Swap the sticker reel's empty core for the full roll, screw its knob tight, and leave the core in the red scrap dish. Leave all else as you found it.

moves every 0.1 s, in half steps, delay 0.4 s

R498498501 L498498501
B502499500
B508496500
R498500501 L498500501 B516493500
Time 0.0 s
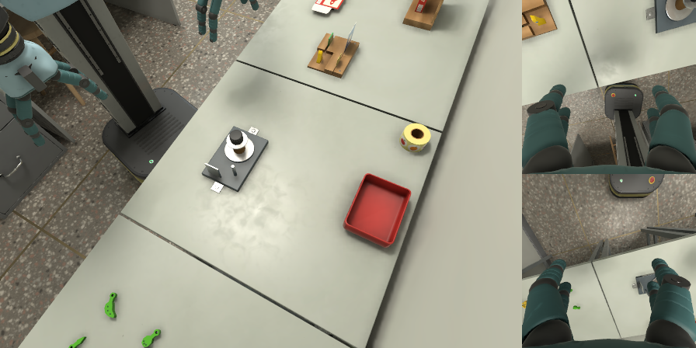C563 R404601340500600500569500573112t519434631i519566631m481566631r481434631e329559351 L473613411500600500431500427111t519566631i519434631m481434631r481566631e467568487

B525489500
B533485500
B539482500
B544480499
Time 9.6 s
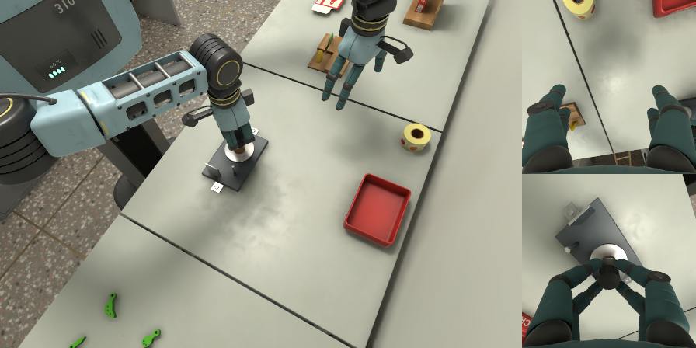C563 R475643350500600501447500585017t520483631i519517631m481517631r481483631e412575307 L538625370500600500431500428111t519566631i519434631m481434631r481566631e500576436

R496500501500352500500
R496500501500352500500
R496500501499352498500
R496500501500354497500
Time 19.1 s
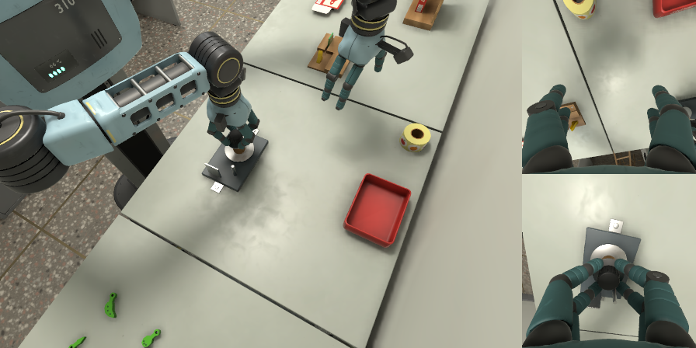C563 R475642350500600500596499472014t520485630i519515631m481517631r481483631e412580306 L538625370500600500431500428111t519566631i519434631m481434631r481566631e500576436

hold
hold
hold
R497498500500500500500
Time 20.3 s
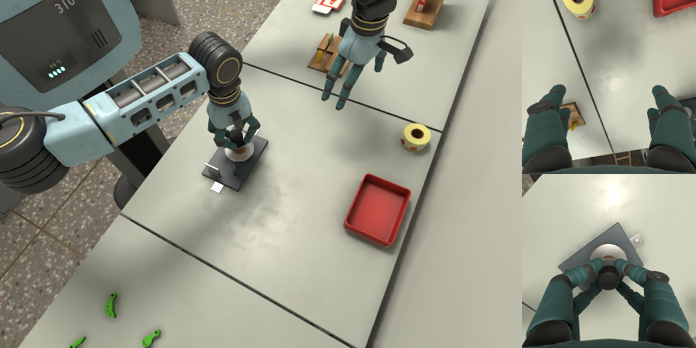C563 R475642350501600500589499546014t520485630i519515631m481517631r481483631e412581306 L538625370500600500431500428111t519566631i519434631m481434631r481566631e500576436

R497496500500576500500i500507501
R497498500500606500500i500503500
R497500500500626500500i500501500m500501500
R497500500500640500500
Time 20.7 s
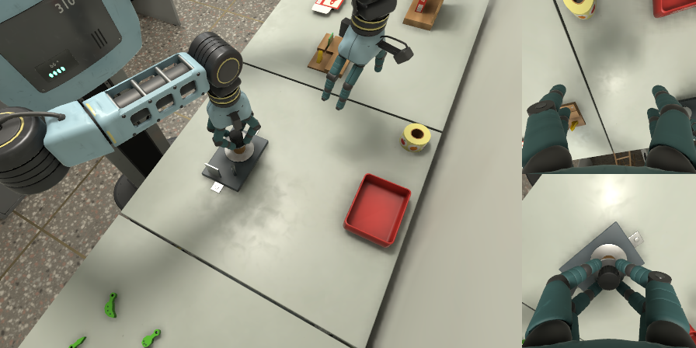C563 R475642350500600500592500539020t519481630i519517630m481518631r481482630e412581306 L538625370500600500431500428111t519566631i519434631m481434631r481566631e500576436

R497498500500644500500
R497498500502646499500
R497498500502646499500
R497498500500646500500
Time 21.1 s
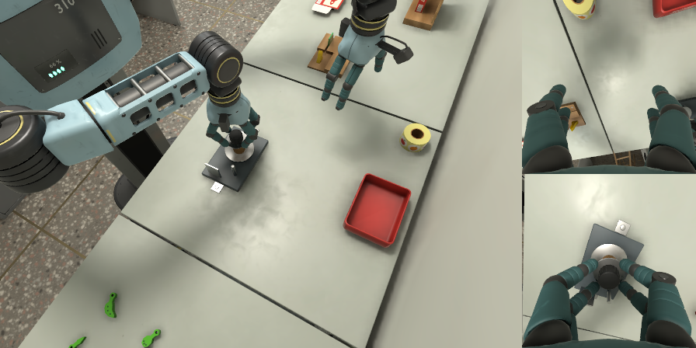C563 R475642350500600500598500480027t519478631i519522631m481522631r481478631e412580306 L538625370500600500431500428111t519566631i519434631m481434631r481566631e500576436

R497498500500646500500
R497498500500646500500
R496498501500646500500
R497498500500646500500
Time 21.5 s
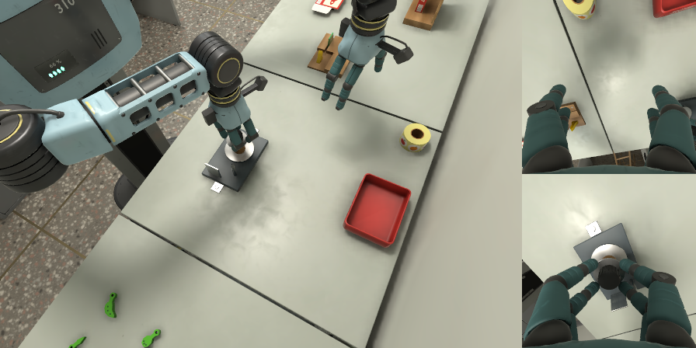C563 R475642350500600500551500414027t519478631i519522631m481522631r481478631e412580306 L538625370500600500431500428111t519566631i519434631m481434631r481566631e500576436

R497500500500646500500
R497500500500646500500
R497500500500646500500
R497498500500646500500
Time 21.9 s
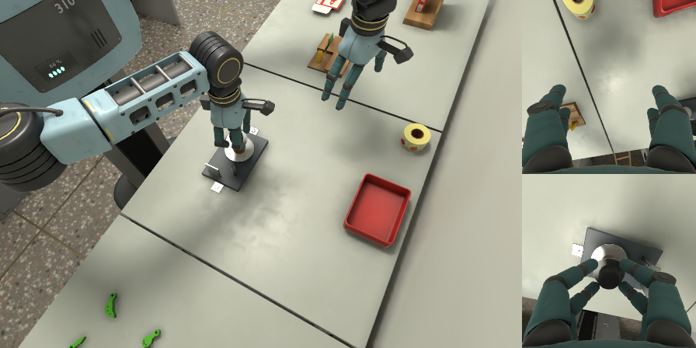C563 R475642350500600500471500404027t519478631i519522631m481522631r481478631e412579306 L538625370500600500431500428111t519566631i519434631m481434631r481566631e500576436

R497498500500646500500
R497498500500646500500
R497498500500648500500
R497498500500648500500
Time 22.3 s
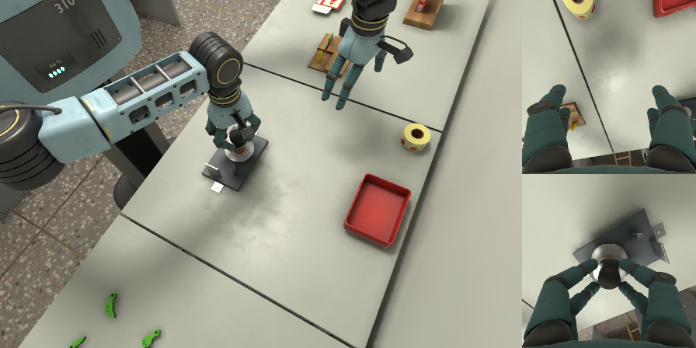C563 R475642350500600501409500458027t519478631i519522631m481522631r481478631e412578306 L538625370500600500431500428111t519566631i519434631m481434631r481566631e500576436

R497500500500646500500
R497500500500646500500
R497500500500646500500
R496498501500646500500
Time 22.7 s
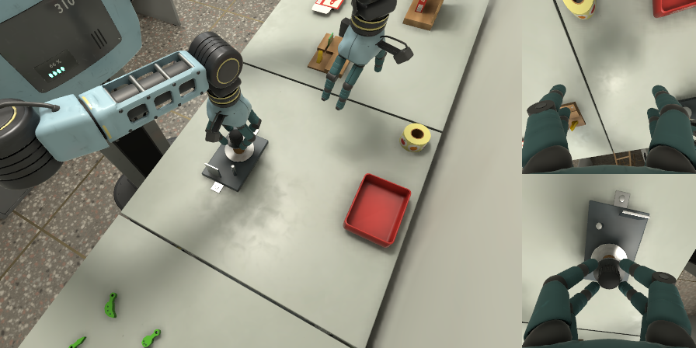C563 R475642350500600500408500539027t519478631i519522631m481522631r481478631e412577306 L538625370500600500431500428111t519566631i519434631m481434631r481566631e500576436

R496498501500646500500
R497500500500646500500
R497502500500638500500
R497500500502600499500
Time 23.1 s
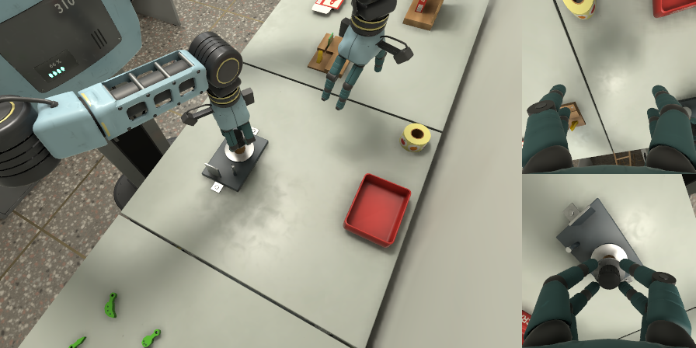C563 R475642350501600500467500594027t519478631i519522631m481522631r481478631e412576307 L538625370500600500431500428111t519566631i519434631m481434631r481566631e500576436

R497500500502556499500
hold
hold
hold
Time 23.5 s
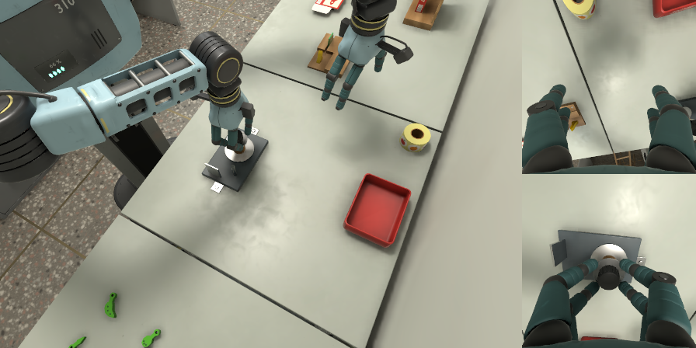C563 R475642350500600499546500589027t519478631i519522631m481522631r481478631e412574307 L538625370500600500431500428111t519566631i519434631m481434631r481566631e500576436

hold
R497498500500498500500t500504500i500496500m500495500r500504500
R497498500500496500500
R497498500500486500500t500504500i500496500m500495500r500504500
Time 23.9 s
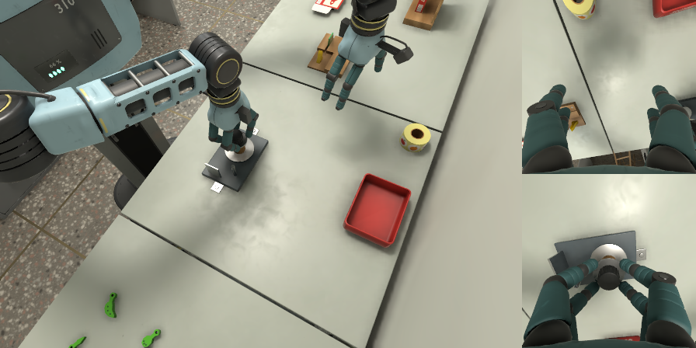C563 R475643350501600500559500581027t519478631i519522631m481522631r481478631e412573307 L538625370500600500431500428111t519566631i519434631m481434631r481566631e500576436

R497500500500474500500t500504500i500496500m500495500r500504500
R497500500500450500500t500504500i500496500m500495500r500504500
R497500500500426500500t500504500i500496500r500504500
R497500500500396500500t499502499i500496499m500496498r500504499
R497500500500374500500t499508497i500486495m500486494r500513495
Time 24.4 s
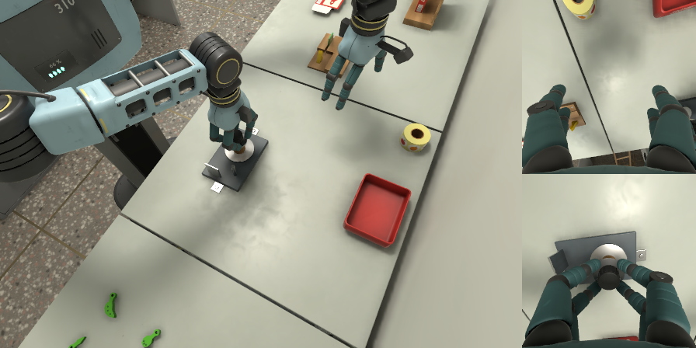C563 R475642350500600500556500583020t519482631i519518631m481517631r481482631e412574307 L538625370500600500431500428111t519566631i519434631m481434631r481566631e500576436

R497500500500360500500t499514493i500477489m500477488r500522489
R497500500500356500500t499517493i500475488m500474487r500525488
R497500500499354498500
R497500500499354498500t499516493i500475487
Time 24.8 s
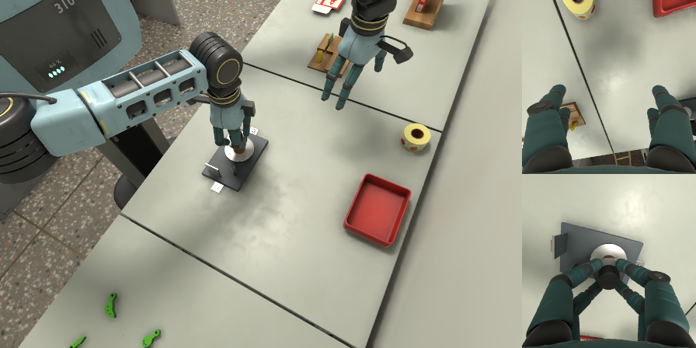C563 R475642350500600500515500599016t519484631i519517631m481516631r481483631e412574307 L538625370500600500431500428111t519566631i519434631m481434631r481566631e500576436

R497500500499354498500
R497500500500354500500
R497500500500354500500
R497500500500354500500
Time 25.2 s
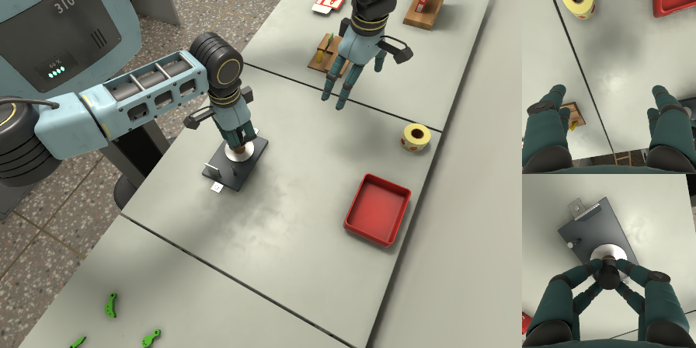C563 R475642350500600500438500578016t519484631i519516631m481516631r481484631e412576307 L538625370500600500431500428111t519566631i519434631m481434631r481566631e500576436

R497500500499354498500
R497500500500354497500
R497500500502352499500
R497498500500352500500
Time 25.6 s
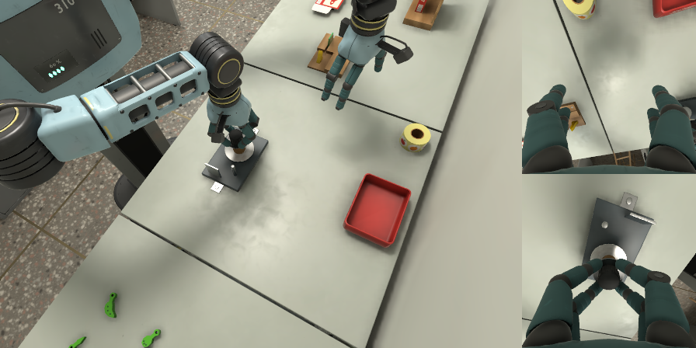C563 R475642350500600500400500507016t519484631i519516631m481516631r481484631e412578307 L538625370500600500431500428111t519566631i519434631m481434631r481566631e500576436

R497498500500354500500
R497498500500354500500
R497498500502354499500
R498498501502354499500
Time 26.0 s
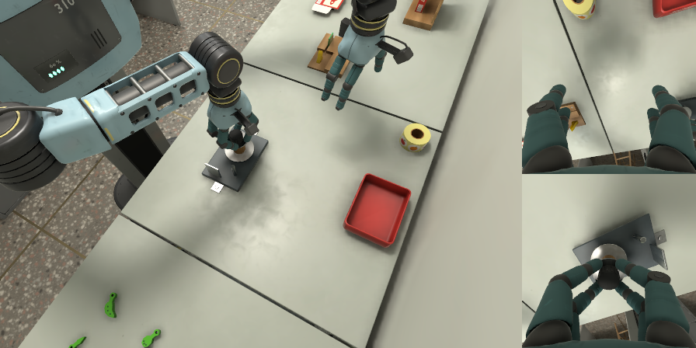C563 R475642350500600500428500430016t519484631i519516631m481515631r481484631e412579306 L538625370500600500431500428111t519566631i519434631m481434631r481566631e500576436

R498498501502354499500
R498498501500354500500
R498498501500352500500
R497498500500352500500
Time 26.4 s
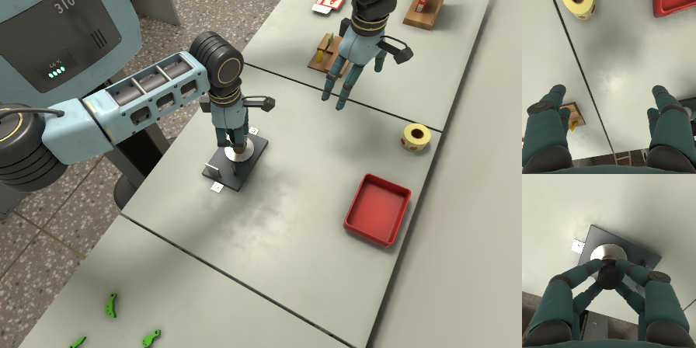C563 R475642350500600500503500400016t519484631i519516631m481515631r481484631e412580306 L538625370500600500431500428111t519566631i519434631m481434631r481566631e500576436

R496498501500354500500
R496498501500354500500
R496498501501354502500
R496498501501360502500
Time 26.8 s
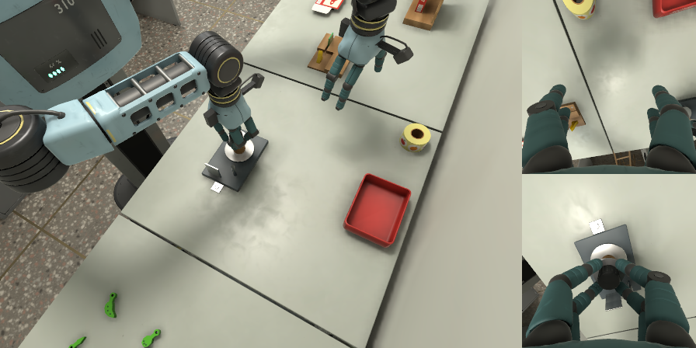C563 R475642350500600499577500436016t519484631i519516631m481515631r481484631e412580306 L538625370500600500431500428111t519566631i519434631m481434631r481566631e500576436

R496498501500400500500
R496500501500444500500
hold
hold
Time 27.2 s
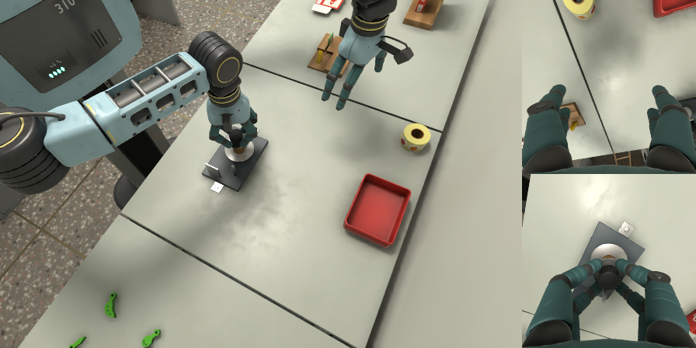C563 R475642350500600500599500513016t519484631i519516631m481516631r481484631e412581306 L538625370500600500431500428111t519566631i519434631m481434631r481566631e500576436

hold
hold
R496498501500502500500t499514493i500477489m500477488r500522489
R496498501500506500500t499507497i500488495m500488495r500512495
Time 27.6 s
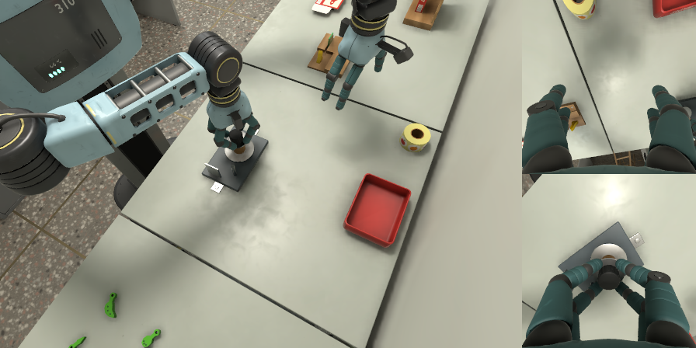C563 R475642350501600500589500546016t519484631i519516631m481516631r481484631e412581306 L538625370500600500431500428111t519566631i519434631m481434631r481566631e500576436

R496498501500512500500t499498500i500500499m500501499r500500499
R496496501500524500500t499495501i500505500m500506500r500495500
R496496501500550500500t499494501i500506500m500507500r500494500
R497496500500578500500r500494501
R499498498500608500500t500498500i500502500m500503500r500498500
R499498498500628500500
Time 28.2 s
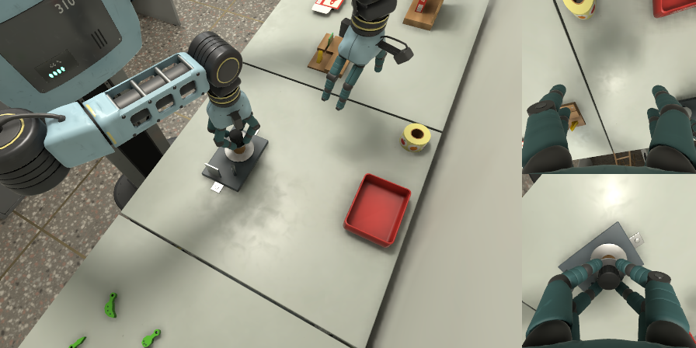C563 R475642350501600500590499544016t519484630i519517631m481516631r481483631e412581306 L538625370500600500431500428111t519566631i519434631m481434631r481566631e500576436

R497500500500640500500m500499500
R497500500500644500500m500499500
R497500500500646500500
R497498500502646499500
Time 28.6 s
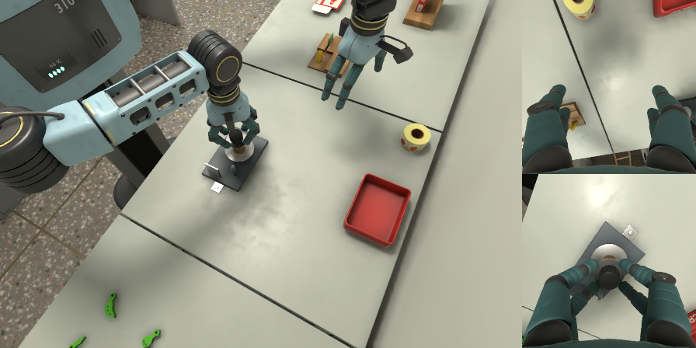C563 R475642350500600500600500508027t518478631i519522631m481522631r481478631e412581306 L538625370500600500431500428111t519566631i519434631m481434631r481566631e500576436

R496498501502646499500
R496498501500646500500
R497498500500646500500
R497498500500646500500
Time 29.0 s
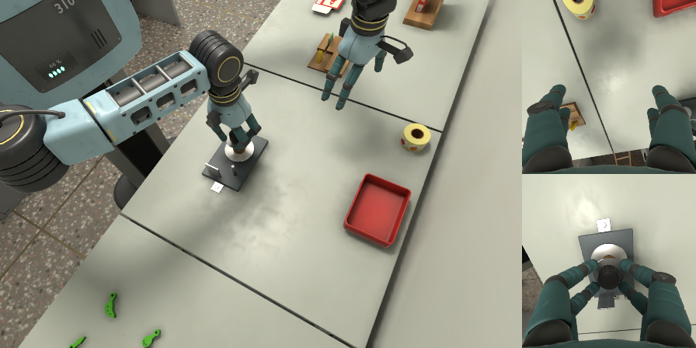C563 R475642350500600499575500434027t518478631i519522631m481521631r481478631e412580306 L538625370500600500431500428111t519566631i519434631m481434631r481566631e500576436

R497498500499646498500
R496500498500646500500
R497500500500646500500
R497498500500646500500e501488504
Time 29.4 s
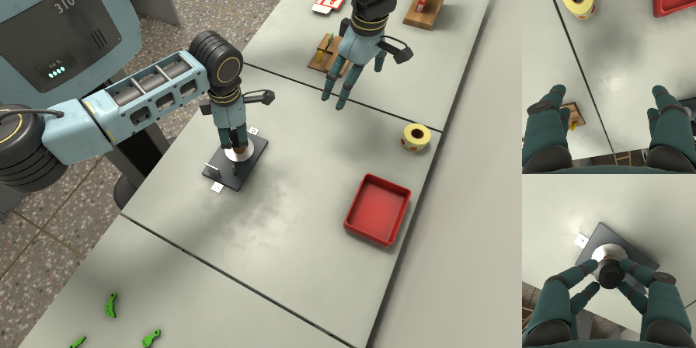C563 R475642350500600500511500401027t518478631i519522631m481521631r481479631e412580306 L538625370500600500431500428111t519566631i519434631m481434631r481566631e500576436

R497498500500646500500
R497498500500646500500
R497498500500646500500
R497498500500646500500
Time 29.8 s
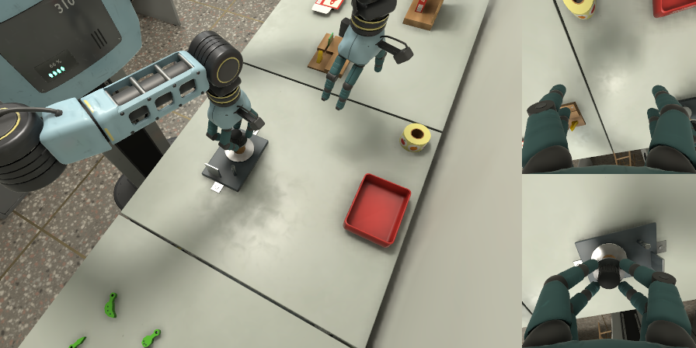C563 R475642350500600500434500425027t518478631i519522631m481521631r481479631e412579306 L538625370500600500431500428111t519566631i519434631m481434631r481566631e500576436

R497500500500648500500
R497500500500648500500
R497498500500646500500
R497498500500646500500
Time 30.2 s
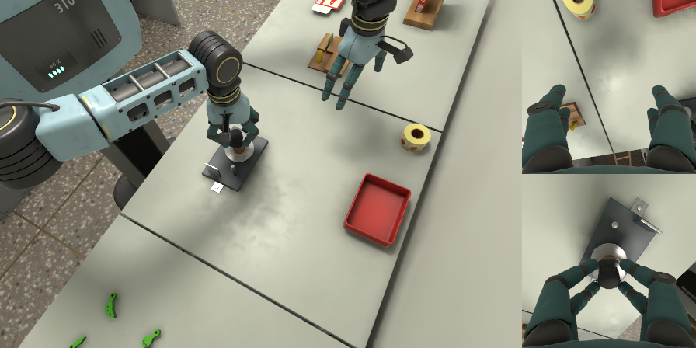C563 R475642350500600500400500509027t518478631i519522631m481521631r481479631e412577306 L538625370500600500431500428111t519566631i519434631m481434631r481566631e500576436

R497498500500646500500
R497500500500646500500
R497500500500646500500
R497502500500638500500
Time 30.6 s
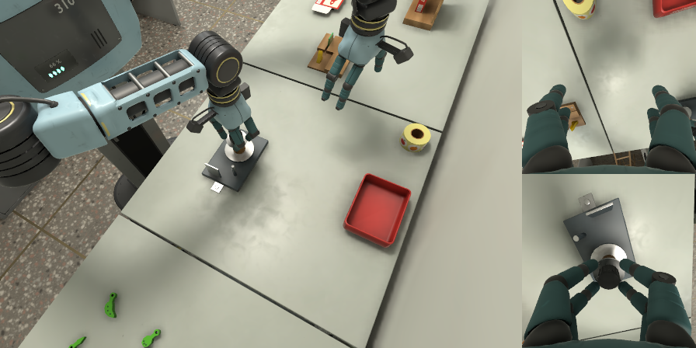C563 R475642350500600500432500574027t518478631i519522631m481521631r481479631e412575307 L538625370500600500431500428111t519566631i519434631m481434631r481566631e500576436

R497500500500600500500
R497500500502556499500
hold
hold
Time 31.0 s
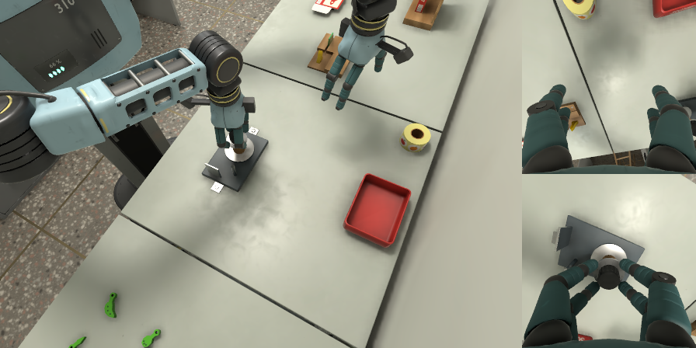C563 R475642350500600500519500598027t518478631i519522631m481521631r481479631e412574307 L538625370500600500431500428111t519566631i519434631m481434631r481566631e500576436

R497498500500500500500
hold
hold
Rt500505500i500495500m500495500r500504500
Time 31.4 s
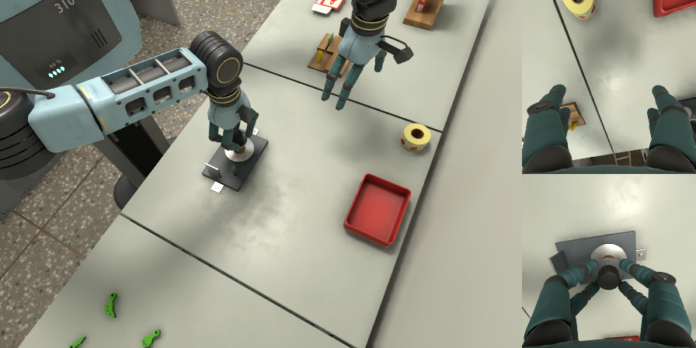C563 R475642350500600500559500580027t518478631i519522631m481521631r481479631e412573308 L538625370500600500431500428111t519566631i519434631m481434631r481566631e500576436

R497500500500496500500
R497500500500486500500t500505500m500495500r500504500
R497500500500474500500t500505500i500495500m500495500r500504500
R497500500500450500500t500505500r500504500
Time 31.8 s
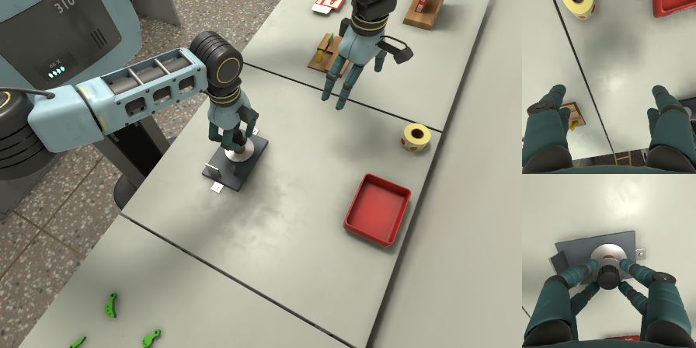C563 R475642350500600500559500580027t518478631i519522631m481521631r481479631e412573308 L538625370500600500431500428111t519566631i519434631m481434631r481566631e500576436

R497500500500424500500t500504499i500495499m500496499r500505499
R497500500500396500500t500510495i500485494m500486494r500514494
R497500500500374500500t500516492i500476488m500477488r500523489
R497500500500360500500t500517492i500474487m500474487r500526488
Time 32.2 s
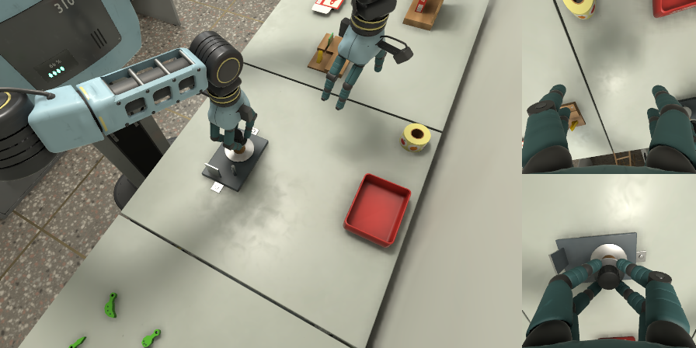C563 R475642350500600500552500585018t519483632i519518631m481516631r481482631e412573308 L538625370500600500431500428111t519566631i519434631m481434631r481566631e500576436

R497500500500354500500r500526488
R497500500500354500500
R497500500500354500500
R497500500500354500500
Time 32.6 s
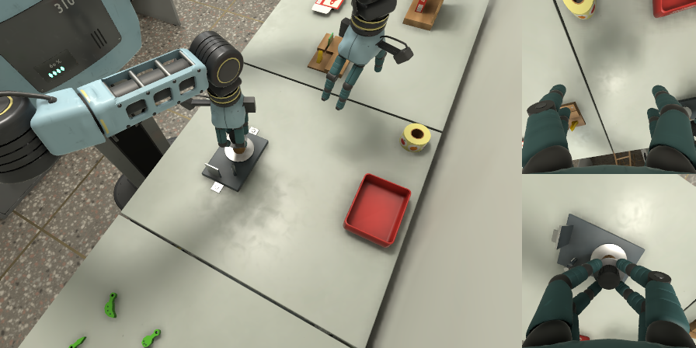C563 R475642350500600500496500600018t519484631i519518631m481516631r481482631e412574307 L538625370500600500431500428111t519566631i519434631m481434631r481566631e500576436

R497500500502354499500
R497500500502354499500
R497500500500354500500
R497500500500354500500
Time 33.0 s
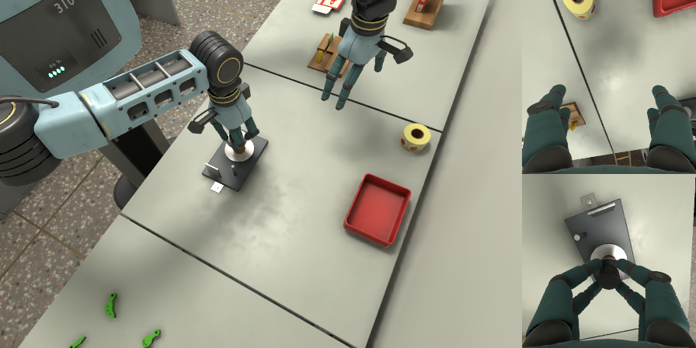C563 R475642350500600500423500564018t519484631i519518631m481516631r481482631e412576307 L538625370500600500431500428111t519566631i519434631m481434631r481566631e500576436

R497500500500354500500
R497500500502352499500
R497500500502352499500
R497500500500354500500
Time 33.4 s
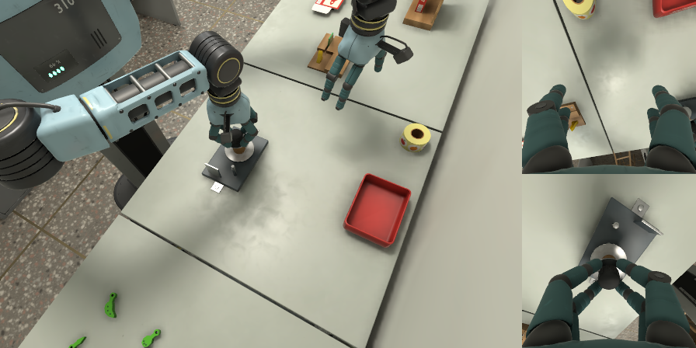C563 R475642350500600500401500486018t519484631i519518631m481516631r481482631e412577306 L538625370500600500431500428111t519566631i519434631m481434631r481566631e500576436

R497500500500354500500
R497500500500354500500
R497500500502354499500
R497500500500354500500
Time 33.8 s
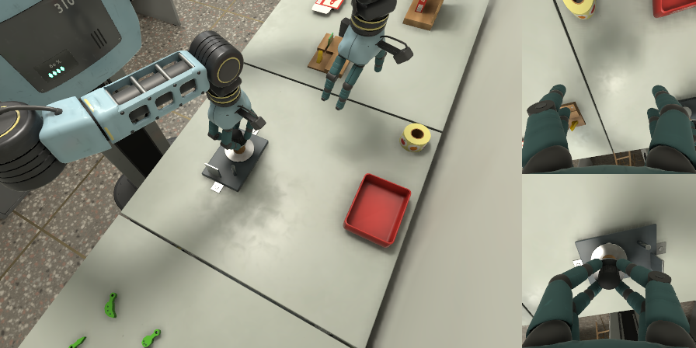C563 R475642350500600500436500423018t519484631i519518631m481516631r481482631e412579306 L538625370500600500431500428111t519566631i519434631m481434631r481566631e500576436

R497500500500354500500
R497500500500352500500
R497500500500354500500
R497500500500354500500
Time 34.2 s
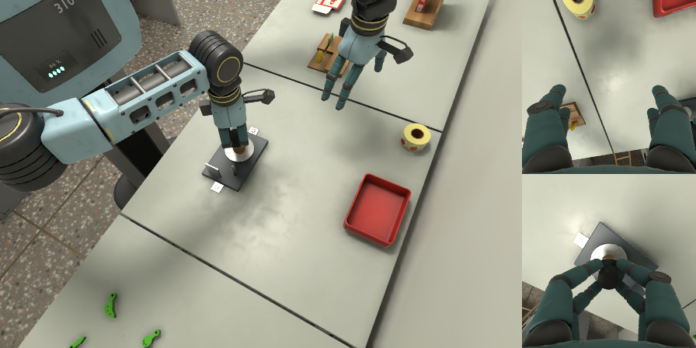C563 R475642350500600500524500403018t519484631i519518631m481516631r481482631e412579306 L538625370500600500431500428111t519566631i519434631m481434631r481566631e500576436

R497500500500354500500
R497500500500354500500
R497500500500360500500
R497500500500400500500
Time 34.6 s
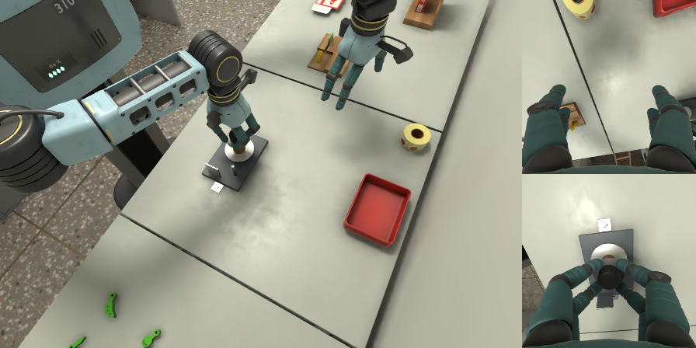C563 R475642350500600499588499453018t519484631i519518631m481516631r481482631e412580306 L538625370500600500431500428111t519566631i519434631m481434631r481566631e500576436

R497500500500444500500
hold
hold
hold
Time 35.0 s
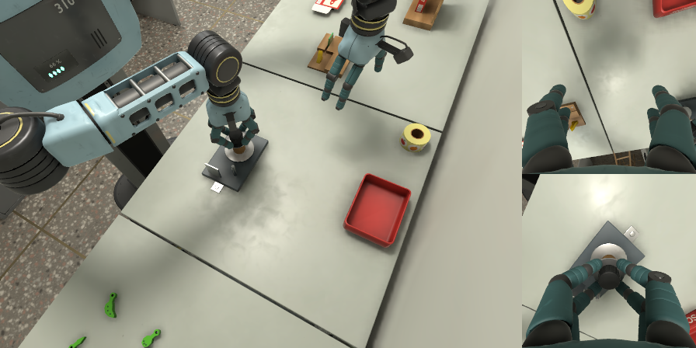C563 R475642350501600500597499523018t519484631i519518631m481516631r481482631e412581306 L538625370500600500431500428111t519566631i519434631m481434631r481566631e500576436

hold
Rt500515494i500476489m500477489r500523490
R496500501500504500500t500507497i500487495m500488495r500513495
R496498501500508500500t500498500i500499499m500500499r500501499
R496498501500512500500t499495500i500504500m500505500r500496500
R496498501500518500500t499494501m500506500
R497496500500530500500t500496500i500505500m500506500r500496500
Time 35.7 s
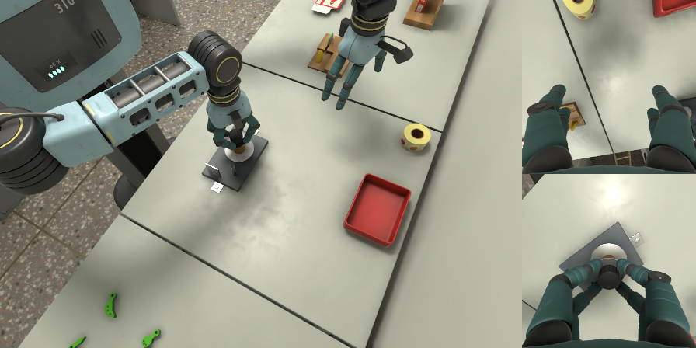C563 R475642350501600500589499546018t519484631i519518631m481516631r481482631e412581306 L538625370500600500431500428111t519566631i519434631m481434631r481566631e500576436

R497498500500564500500i500502500m500503500r500498500
R499498498500602500500
R497500500500630500500m500499500
R497498500500640500500
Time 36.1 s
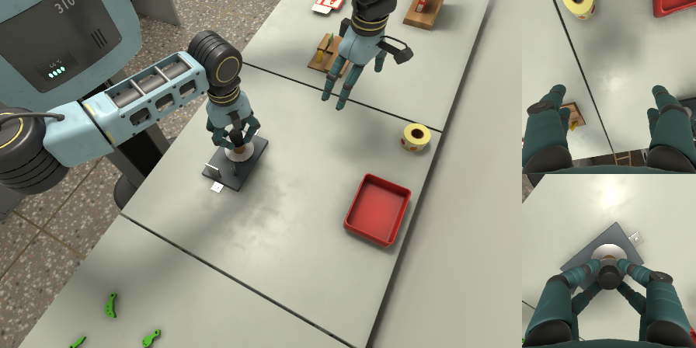C563 R475642350500600500591500540023t518480631i519520631m481519631r481480631e412581306 L538625370500600500431500428111t519566631i519434631m481434631r481566631e500576436

R497498500500644500500
R497498500500646500500
R497500500500646500500
R497500500500646500500
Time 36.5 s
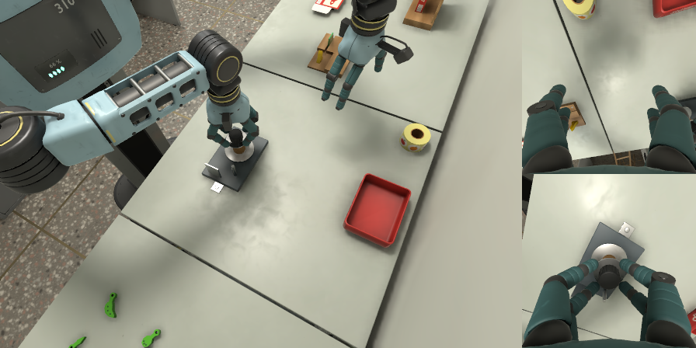C563 R475642350500600500600500494027t519478631i519522631m481522631r481478631e412580306 L538625370500600500431500428111t519566631i519434631m481434631r481566631e500576436

R497498500500646500500
R497498500499646498500
R497498500499646498500
R497500500500646500500
